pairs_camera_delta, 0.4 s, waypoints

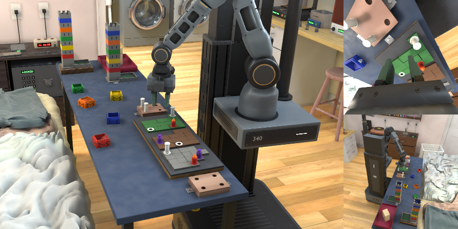R -40 -46 1572, -3 91 41, 99 10 -13, 35. Base. Camera 707, 3 -91 -42

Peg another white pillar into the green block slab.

position x=-71 y=-33 z=+100 rotation rx=+0.3 ry=+0.0 rz=+0.1
